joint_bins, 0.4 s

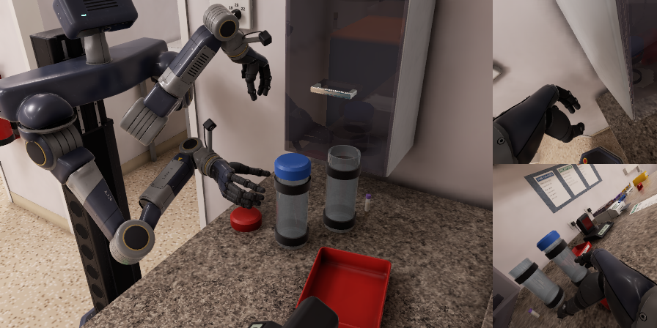R joints -6 48 -76 101 -42 -108 151, 502 54 101, 90 39 -19, 42 -90 12, 96, tips 15 -10 124, 21 102 125, 4 104 125, -13 105 122, -28 103 103. L joints -58 98 41 93 -131 -106 33, 380 226 256, 6 1 -100, 4 -100 -1, 27, tips 15 -26 124, 24 -68 125, 6 -68 125, -10 -40 66, -21 -39 60. Torso joints 494. Camera 1027 -745 676, -51 71 -48, 82 57 -3

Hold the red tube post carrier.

61 127 192 50 92 146 174 255 128 128 128 128 128 128 128 128 128 128 128 128 128 128 128 128 129 128 127 128 128 128 71 128 128 128 128 128 128 128 128 128 128 128 128 128 128 128 127
